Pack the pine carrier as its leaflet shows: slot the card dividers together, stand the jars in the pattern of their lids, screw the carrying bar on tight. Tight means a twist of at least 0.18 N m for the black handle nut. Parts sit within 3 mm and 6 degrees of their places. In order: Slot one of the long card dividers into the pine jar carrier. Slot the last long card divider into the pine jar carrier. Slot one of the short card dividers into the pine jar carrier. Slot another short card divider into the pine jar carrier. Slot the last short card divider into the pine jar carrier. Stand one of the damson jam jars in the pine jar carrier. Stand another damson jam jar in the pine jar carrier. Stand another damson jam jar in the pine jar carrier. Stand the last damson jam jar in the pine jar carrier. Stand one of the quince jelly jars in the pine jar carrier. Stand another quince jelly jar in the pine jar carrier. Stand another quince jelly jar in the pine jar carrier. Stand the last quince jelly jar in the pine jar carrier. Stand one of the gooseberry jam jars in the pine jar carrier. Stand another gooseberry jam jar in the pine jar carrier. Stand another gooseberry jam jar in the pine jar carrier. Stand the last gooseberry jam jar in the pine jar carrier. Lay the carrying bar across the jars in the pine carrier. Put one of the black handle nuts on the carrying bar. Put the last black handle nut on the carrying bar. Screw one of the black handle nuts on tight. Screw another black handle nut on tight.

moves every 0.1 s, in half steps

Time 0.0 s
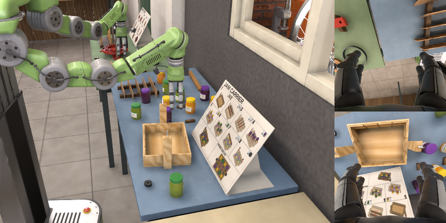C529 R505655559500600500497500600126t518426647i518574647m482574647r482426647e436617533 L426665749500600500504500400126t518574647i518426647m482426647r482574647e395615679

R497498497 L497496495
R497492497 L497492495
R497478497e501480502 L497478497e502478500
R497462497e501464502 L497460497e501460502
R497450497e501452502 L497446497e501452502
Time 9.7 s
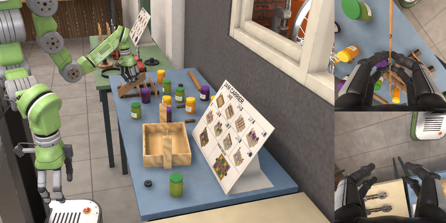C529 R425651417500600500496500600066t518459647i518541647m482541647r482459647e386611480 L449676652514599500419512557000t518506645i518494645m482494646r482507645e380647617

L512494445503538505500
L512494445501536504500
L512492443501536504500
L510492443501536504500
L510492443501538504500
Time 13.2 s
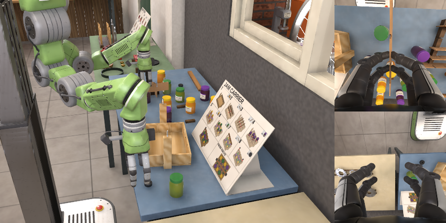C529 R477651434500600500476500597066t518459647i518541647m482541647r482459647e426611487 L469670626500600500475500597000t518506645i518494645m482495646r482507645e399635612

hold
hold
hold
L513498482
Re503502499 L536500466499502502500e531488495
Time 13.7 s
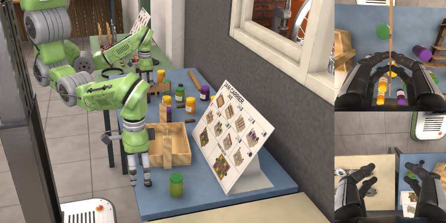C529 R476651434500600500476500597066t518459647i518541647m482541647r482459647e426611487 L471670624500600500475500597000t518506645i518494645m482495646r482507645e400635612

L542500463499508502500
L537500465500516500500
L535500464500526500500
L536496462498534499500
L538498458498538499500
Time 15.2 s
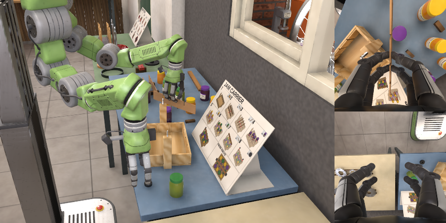C529 R477651434500600500476500597066t518459647i518541647m482541647r482459647e426611487 L504671589496600499563503578000t518506645i518494645m482495646r482507645e431623601

L522502451498536499500
L514504449498536499500
L506506445496538498500
L501506443496538500500
L498506444497536501500
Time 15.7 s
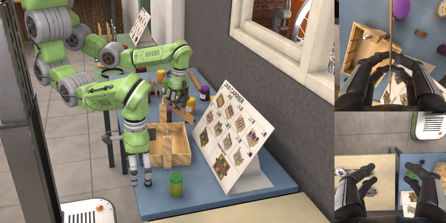C529 R477651434500600500476500597066t518459647i518541647m482541647r482459647e426611487 L508673573494600499586506551000t518506645i518494645m482495646r482507645e436619594

L497510443498536499500
L497512443496538498500
L491514445496538500500
L489512446496536498500
L486512451498534499500
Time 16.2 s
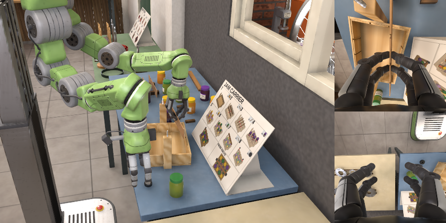C529 R477651434500600500476500597066t518459647i518541647m482541647r482459647e426611488 L506677558494600499598506519000t518506645i518494645m482495646r482507645e437617587

L482512458497528501500
L478516463497518501500
L477518465498510499500
L482526473
L487532485
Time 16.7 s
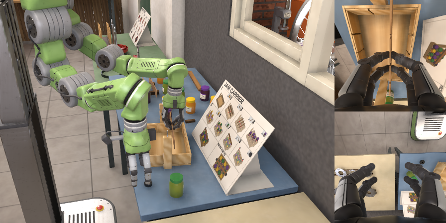C529 R477651434500600500476500597066t518459647i518541647m482541647r482459647e426611488 L501683549493600499600507506000t518506645i518494645m482495646r482507645e435618582

L492520494
L496506500498500499500
hold
hold
hold
hold
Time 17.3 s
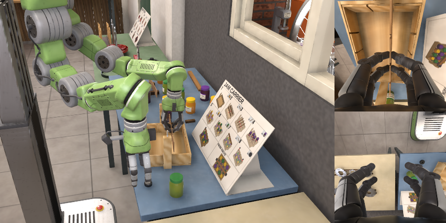C529 R477651434500600500476500597066t518459647i518541647m482541647r482459647e426611488 L501685548493600498600507506000t518506645i518494645m482495646r482507645e435619582

hold
L498496504
hold
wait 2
L497504501
L499508502
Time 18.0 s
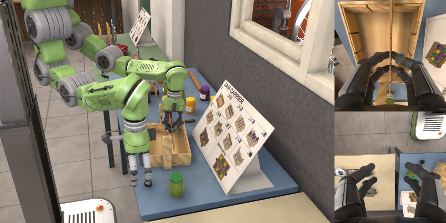C529 R477651434500600500476500597066t518459647i518541647m482541647r482459647e426611488 L501685548493600498600507506000t518506645i518494645m482495646r482507645e435619582

L499508502
L498508504501500498500
L496506503
L496502503
L497500501
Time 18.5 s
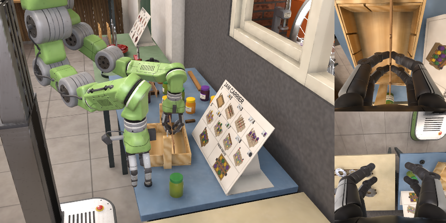C529 R477651434500600500476500597066t518459647i518541647m482541647r482459647e426611488 L501687549494600499600506506000t518506645i518494645m482495646r482507645e435619582

L497502501
L497504501
L497506501
L497504501
hold
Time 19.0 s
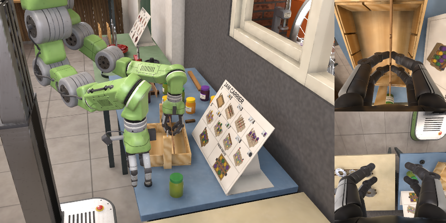C529 R477651434500600500476500597066t518459647i518541647m482541647r482459647e426611488 L502688549494600499600506506000t518506645i518494645m482495646r482507645e435620582

hold
L496512503
L496528503t500476485i500535474m500536475
L497536501
L497536501
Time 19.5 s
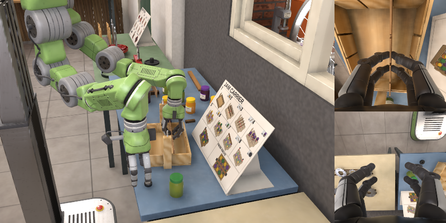C529 R477651434500600500476500597066t518459647i518541647m482541647r482459647e426611488 L501695549494600499600507506000t518506645i518494645m482495646r482507645e436620581

L497532501
L496522503
L496510503
hold
hold
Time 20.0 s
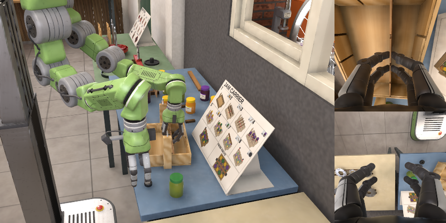C529 R477651434500600500476500597066t518459647i518541647m482541647r482459647e426611488 L501698549494600499600506506000t518506645i518494645m482495646r482507645e437619581

hold
Lt500481490i500528482m500528483r500472483
L496500503t500493497i500510495m500510495r500490495
Lt500501500i500500501m500499500r500501500
Lt500501500i500499500r500501500
Lt500502500i500499500m500499500r500501500
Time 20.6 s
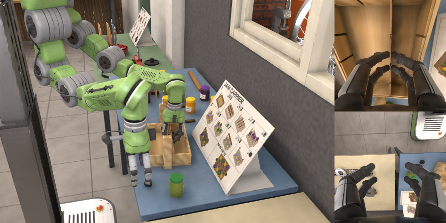C529 R477651434500600500476500597066t518459647i518541647m482541647r482459647e426611488 L502698549494600499600506506001t518508646i518492646m482492647r482509646e437619581

L496496503t500502499i500498499m500498499r500501499
L496476503t500506500i500495500m500493500r500505500
L496452503499500502500t500512500i500488500m500486500r500513500
L490438506t500510501i500489501
L480436513r500508501
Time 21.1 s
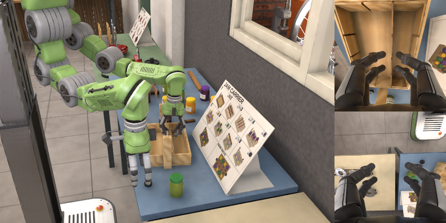C529 R477651434500600500476500597066t518459647i518541647m482541647r482459647e426611488 L500689549493600498600507506023t518520646i518481646m482480646r482521646e435620582

L461438526501498503500m500497500
L442442541500498504500t500501500i500498500
L427448554500498504500r500499500
L420454564500496504500i500499500r500499500
L424462574
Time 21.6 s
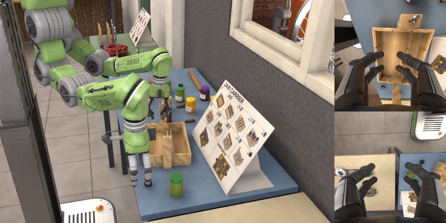C529 R477651434500600500476500597066t518459647i518541647m482541647r482459647e426611487 L484674563493600497599508509027t518521646i518479646m482478646r482522647e420627591

L431470582502496505500
L443480590502496505500
L457490599502496505500
L471500606502496505500
L482506611502496505500
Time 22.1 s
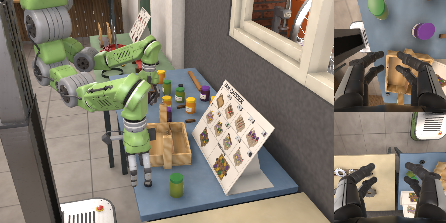C529 R477651434500600500476500597066t518459647i518541647m482541647r482459647e426611487 L473671588490599497599510513027t518521646i518479646m482478646r482521647e406628602

L488510612
L493512612501498503500
L494514613501496503500
L496512614501496503500
L497512612503496504500
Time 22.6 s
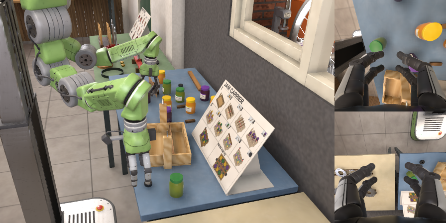C529 R477651434500600500476500597066t518459647i518541647m482541647r482459647e426611487 L472674618488599496598513516027t518521646i518479646m482478646r482521647e404627610

L499512613
L499514613502498501500
L499514613502496501500
L499512613502496501500
L499514613502496501500
